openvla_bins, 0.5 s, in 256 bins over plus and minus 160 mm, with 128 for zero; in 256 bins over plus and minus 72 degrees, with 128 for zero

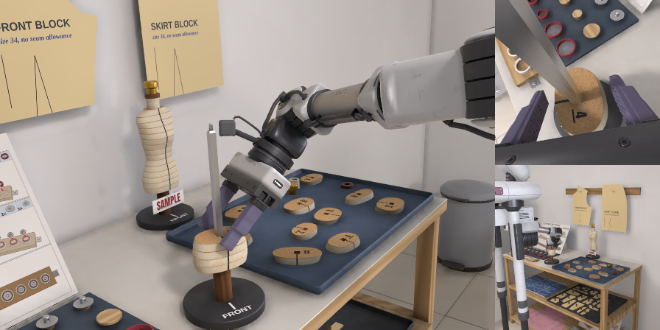R -45 99 767, -58 81 -10, -48 -24 85, 73. Base. Camera 1213, -5 -95 -30

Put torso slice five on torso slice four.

173 105 155 127 121 125 170 128 128 128
